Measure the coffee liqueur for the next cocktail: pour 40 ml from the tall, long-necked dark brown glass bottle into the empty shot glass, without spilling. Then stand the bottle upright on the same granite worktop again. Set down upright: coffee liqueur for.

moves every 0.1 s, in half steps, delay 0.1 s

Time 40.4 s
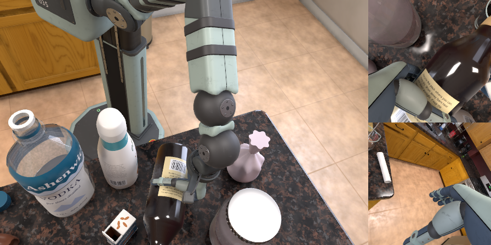C557 R388590339500600499448499414081t513490603i518589604m503590605r489590602e381548425 L509656305424564506437423512076t514512602i518422607m504424607r490423603e515563365

L501504504492500501500
L501510504484500503500
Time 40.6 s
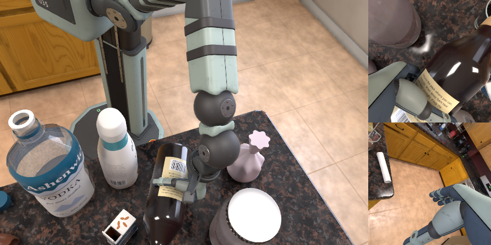C557 R388590339500600499448499414081t513490603i518589604m503590605r489590602e381548425 L509656305424564506437423512076t514512602i518422607m504424607r490423603e515563366

L500494502474500502500
L500472500466500503500
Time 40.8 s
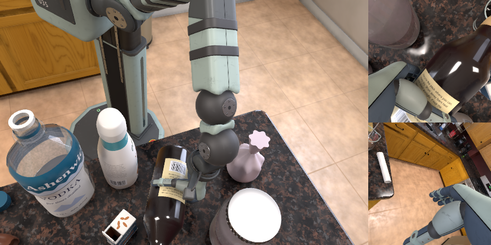C557 R388590339500600499448500414081t513490603i518589604m503590605r489590602e381548425 L509658305423564503437424516076t514512602i518422607m504424607r490423603e517563367

L498456500460500504500
L496454501461500506500e522488549
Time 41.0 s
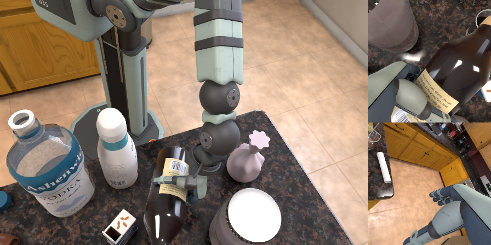C557 R388590339500600499448500414081t513490603i518589604m503590605r489590602e381548425 L509655304422562493439426527076t514512602i518422607m504424607r490423603e520562371

L491460506462502506500
L486470512464502504500
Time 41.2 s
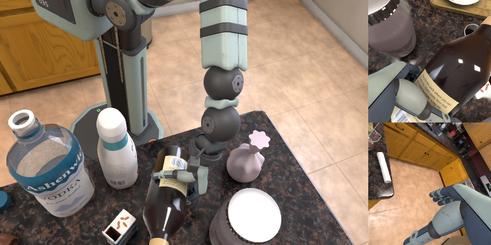C557 R388590340500600499448499414081t513490603i518589604m503590605r489590602e381548425 L509651304421559484440429538076t513512602i518422607m504424607r490423603e522560377

L485474521462502504500
L490476526462504506500
